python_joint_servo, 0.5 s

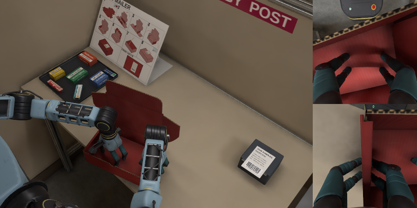R joints 38 22 -48 79 43 -92 -69, 504 -142 822, 0 5 -100, -27 96 5, 3, tips 18 -10 128, 19 9 127, -19 9 127, -19 -10 128. L joints 45 13 -69 81 46 -90 -34, 444 18 817, 0 -1 -100, 6 100 -1, 68, tips 18 43 130, 19 -42 131, -19 -41 131, -19 43 130. Torso joints 753. Base. Camera 44 -576 1919, 48 44 -76, 67 -74 0
right.servo_j([0.669, 0.381, -0.830, 1.370, 0.753, -1.599, -1.199])
right.gripper.move(0.003)
right.move_thumb(0.018, -0.010, 0.128)
right.move_index(0.019, 0.009, 0.127)
right.move_middle(-0.019, 0.009, 0.127)
right.move_ring(-0.019, -0.010, 0.128)
left.servo_j([0.789, 0.231, -1.201, 1.421, 0.805, -1.564, -0.592])
left.gripper.move(0.068)
left.move_thumb(0.018, 0.043, 0.130)
left.move_index(0.019, -0.042, 0.131)
left.move_middle(-0.019, -0.041, 0.131)
left.move_ring(-0.019, 0.043, 0.130)
torso.move(0.753)
base.move(0.000, 0.000, 0.000)

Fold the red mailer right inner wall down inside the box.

right.servo_j([0.475, 0.547, -0.832, 1.709, 0.542, -1.339, -1.049])
right.gripper.move(0.000)
right.move_thumb(0.018, -0.002, 0.125)
right.move_index(0.019, 0.001, 0.124)
right.move_middle(-0.019, -0.001, 0.123)
right.move_ring(-0.019, 0.006, 0.119)
left.servo_j([0.780, 0.225, -1.211, 1.395, 0.800, -1.547, -0.599])
left.move_thumb(0.019, 0.042, 0.131)
left.move_ring(-0.019, 0.042, 0.131)
